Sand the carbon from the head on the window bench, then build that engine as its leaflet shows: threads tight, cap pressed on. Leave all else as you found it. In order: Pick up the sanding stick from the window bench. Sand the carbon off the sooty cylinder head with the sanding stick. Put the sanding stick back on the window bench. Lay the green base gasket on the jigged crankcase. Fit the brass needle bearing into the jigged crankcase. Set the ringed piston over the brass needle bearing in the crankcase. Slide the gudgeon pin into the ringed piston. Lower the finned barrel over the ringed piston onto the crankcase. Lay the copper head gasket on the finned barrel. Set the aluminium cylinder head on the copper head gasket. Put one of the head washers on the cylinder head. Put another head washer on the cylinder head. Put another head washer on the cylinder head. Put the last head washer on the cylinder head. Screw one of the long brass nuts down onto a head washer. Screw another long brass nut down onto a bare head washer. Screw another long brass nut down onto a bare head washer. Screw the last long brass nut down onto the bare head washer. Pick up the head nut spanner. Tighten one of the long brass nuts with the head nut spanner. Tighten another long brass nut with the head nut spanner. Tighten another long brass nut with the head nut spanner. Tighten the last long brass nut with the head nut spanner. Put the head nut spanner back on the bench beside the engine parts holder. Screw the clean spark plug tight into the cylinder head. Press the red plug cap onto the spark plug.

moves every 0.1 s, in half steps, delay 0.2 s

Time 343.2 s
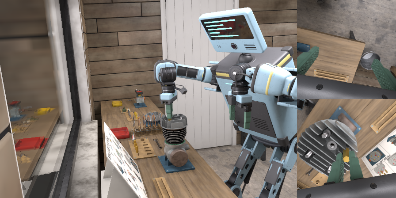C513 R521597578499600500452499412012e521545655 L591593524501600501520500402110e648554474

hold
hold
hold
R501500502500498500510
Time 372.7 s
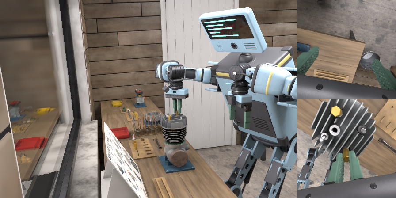C513 R533597595500600500417500556012e519552670 L591593524501600501520500402110e648554474

R500500500501614502500
R500500500501614502500e502486499
R500500500501614502500
R500500500500614500500e504484502
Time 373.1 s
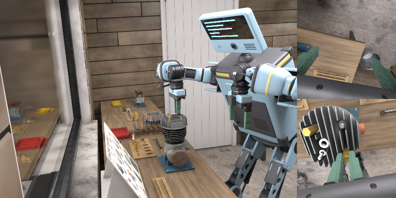C513 R533597595500600500483500599012e520550670 L591593524501600501520500402110e648554474

R500500500500614500500
R500500500502614499500e503486500
R500500500502616499500
R500500500500614500500e504484502
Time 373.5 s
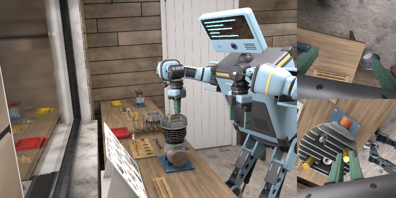C513 R533597595500600500564501576012e520547671 L591593524501600501520500402110e648554474

R500500500500616500500
R500500500502614499500e504482499
R500500500502614499500
R500500500502614499500
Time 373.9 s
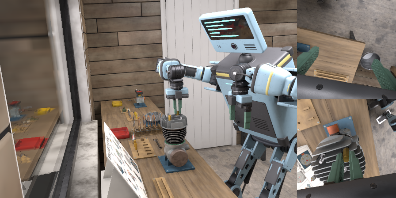C513 R533597595500600499600500499012e521544671 L591593524501600501520500402110e648554474

R500500500500616500500e504486499
R500500500501616502500
R500500500502614499500e506480498
R500500500500614500500
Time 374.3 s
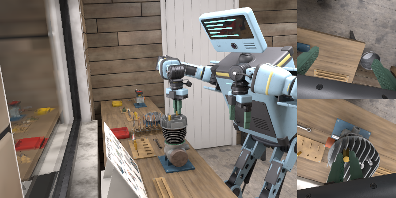C513 R533597595500600500564500423012e522541671 L591593524501600501520500402110e648554474

R500500500500614500500
R500500500500614500500e507480500
R500500500500616500500
R500500500502616499500
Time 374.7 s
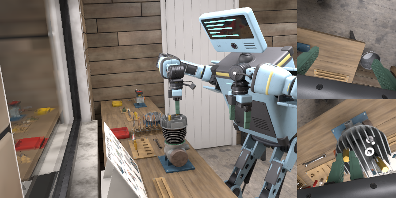C513 R533597595500600500483500401012e523537671 L591593524501600501520500402110e648554474

R500500500502612499500e508480497
R500500500500580500500
R500500500501534502500
hold
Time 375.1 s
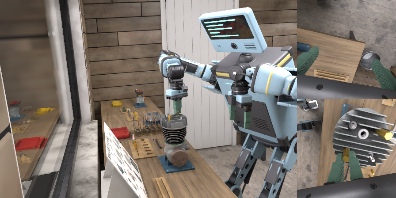C513 R533597595500600500415500447012e525533671 L591593524501600501520500402110e648554474

R500500500500500500500
R500500500500500500510
R500500500500500500509
hold
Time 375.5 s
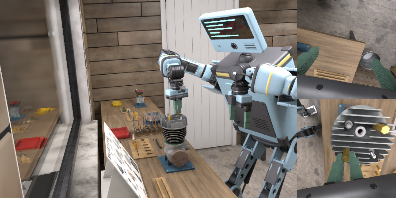C513 R533597595500600500411500454012e525532671 L591593524501600501520500402110e648554474

hold
R500500500500498500500
R500500500500466500500
R500500500500422500500
R500500500500398500500e494516502
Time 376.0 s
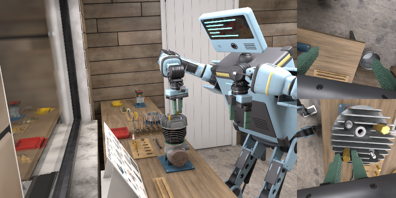C513 R533597595500600500413500450021e525532671 L591593524501600501520500402110e648554474

R500500500500390500500
R500500500500390500500e494516502
R500500500500390500500
R500500500500390500500
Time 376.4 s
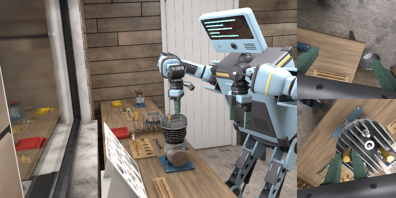C513 R533597595500600500472500404021e524536671 L591593524501600501520500402110e648554474

R500500500500390500500e496514501
R500500500500390500500
R500500500500390500500
R500500500500390500500e496514498
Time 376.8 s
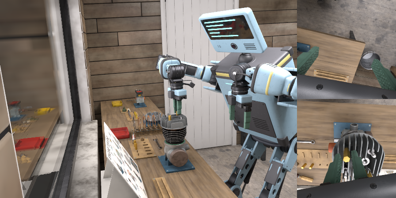C513 R533597595500600500553500415021e522539671 L591593524501600501520500402110e648554474

R500500500500390500500
R500500500500390500500e497510500
R500502500500390500500
R500500500500390500500
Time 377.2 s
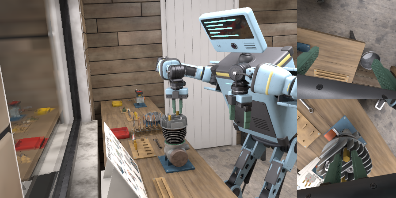C513 R533597595500600500598500483021e521543671 L591593524501600501520500402110e648554474

R500500500500390500500e497512500
R500500500500390500500
R500498500500390500500
R500498500500390500500e497512500
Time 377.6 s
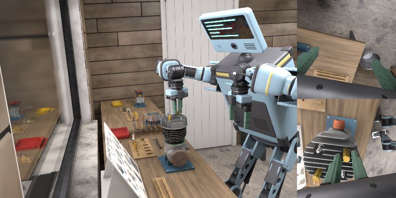C513 R533597595500600500579500561021e521546671 L591593524501600501520500402110e648554474

R500500500500392500500
R500500500500424500500
R500502500500468500500
hold
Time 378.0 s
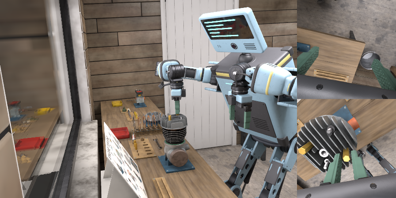C513 R533597595500600500511500599021e520549670 L591593524501600501520500402110e648554474

hold
R500500500500500500479
hold
hold
hold
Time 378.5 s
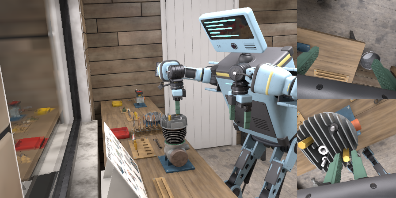C513 R533597595500600500503500600020e520550670 L591593524501600501520500402110e648554474

R500500500500514500500e500494500
R500500500500552500500
R500500500500584500500e504484502
R500500500500598500500
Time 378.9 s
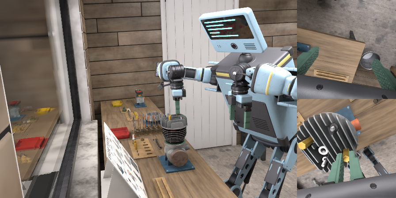C513 R533597595500600500508500600012e520549670 L591593524501600501520500402110e648554474

R500500500500600500500
R500500500500600500500e503488500
R500500500500600500500
R500500500500600500500
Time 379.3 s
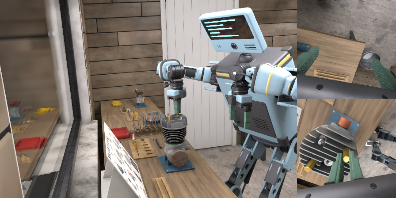C513 R533597595500600500570500572012e520547671 L591593524501600501520500402110e648554474

R500500500500600500500e504484502
R500500500502600499500
R500498500502600499500
R500498500500600500500e504484499
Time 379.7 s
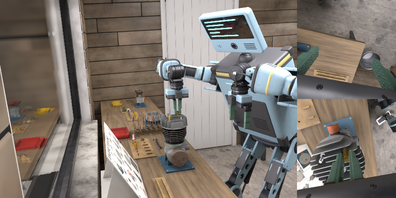C513 R533597595500600500600500504012e521544671 L591593524501600501520500402110e648554474

R500498500500600500500
R500498500500600500500
R500498500500600500500e506482498
R500498500500600500500
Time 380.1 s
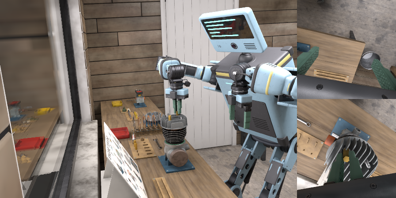C513 R533597595500600500575500434012e522541671 L591593524501600501520500402110e648554474

R500498500500592500500
R500498500502566499500
R500498500502544499500
R500500500500490500500
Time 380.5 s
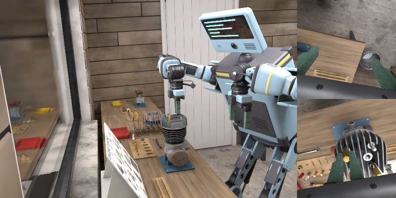C513 R533597595500600499511499401012e523538671 L591593524501600501520500402110e648554474

hold
hold
hold
hold
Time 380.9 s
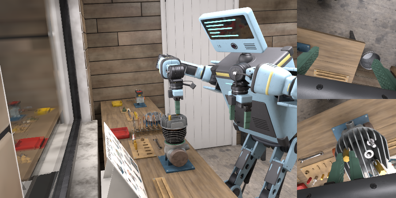C513 R533597595500600500505500400012e523539671 L591593524501600501520500402110e648554474

R500500500500500500510
hold
hold
hold
R500494503500498500500
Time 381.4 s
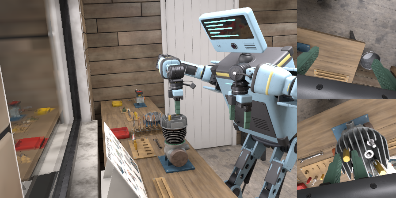C513 R533597595500600500505500400022e523539671 L591593524501600501520500402110e648554474

R497474510500496500500
R491460524498490501500
R474474555500476500500e510496560
R456500581500464500500
R436528584500458500500
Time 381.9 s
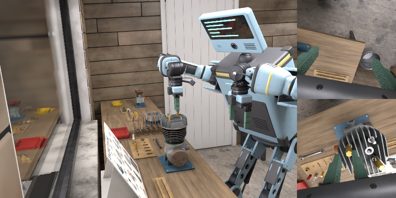C513 R532592597500600499509499400022e523537674 L591593523501600501520501402110e648554474

R423552574500456500500
R416568561503456500500
R416574549501456502500e504538532
R416578541500454500500
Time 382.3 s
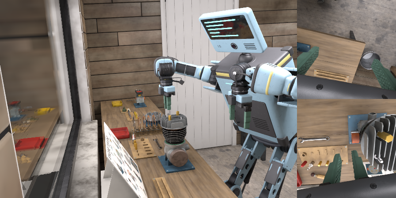C513 R519597614500600499539499408022e525545691 L591593524501600501520500402110e648554474

R413580538500454500500
R414586535501456502500
R414584533500456503500
R416584531498454501500
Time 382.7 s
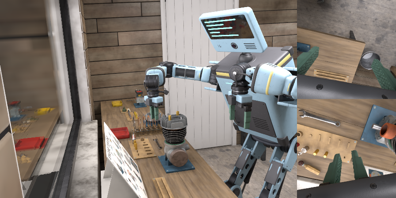C513 R500614624501600499567499426022e526554696 L591593524501600501520500402110e648554474

R419580532500456500500e488526474
R426572529501462502500
R440560523500468503500
R465552514500480503500
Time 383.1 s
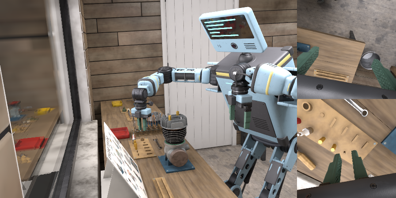C513 R482633631501600500588499452022e524561693 L591593524501600501520500402110e648554474

R485544504498492501500
R496524498
hold
hold
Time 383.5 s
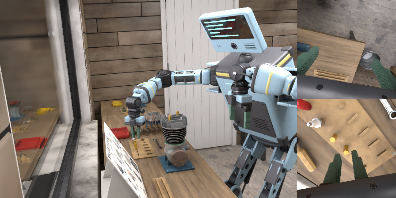C513 R473644635500600500594499466022e523567689 L591593524501600501520500402110e648554474

R500500500
R499506498
R496524495
R496540491
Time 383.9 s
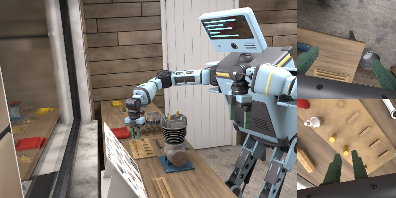C513 R473645635500600499594500467022e522567689 L591593524501600501520500402110e648554474

R495544494
R498536497501500502500
R500520500
hold
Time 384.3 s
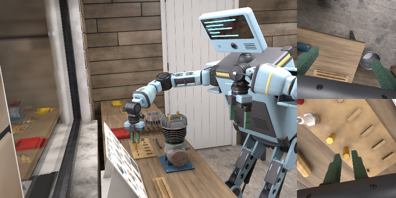C513 R472652633500600499594499467022e522571686 L591593524501600501520500402110e648554474

R500500500
R500500500500500500478
hold
hold
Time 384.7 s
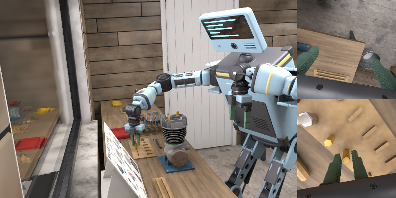C513 R472655633500600500594500466022e522572685 L591593524501600501520500402110e648554474

hold
hold
hold
R500472497500498500500
R505442494500490500500e500468510
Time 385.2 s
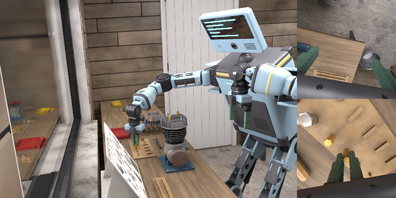C513 R472655633500600500594500466012e522572685 L591593524501600501520500402110e648554474

R519422483499462498500e501460514
R536416468500434497500e504462515
R546410458500414500500e503462510
R549404452500406500500e504458505
